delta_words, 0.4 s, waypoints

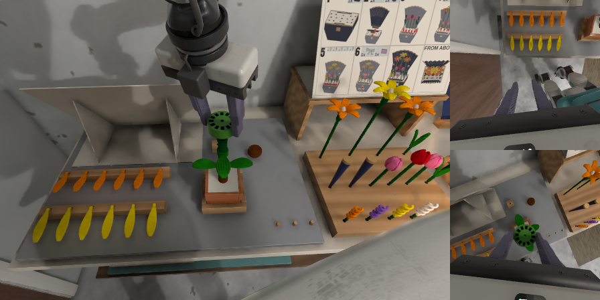R -6 276 306, 13 97 23, 88 0 -47, 58. L -376 229 58, 0 100 0, 98 0 20, 38. Base. Head -22 49. Camera 1332, 0 76 65, 100 0 0

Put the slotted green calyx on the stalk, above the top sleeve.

R down 23 close 10 L right 0 tipaway 0 B500500500 E500500
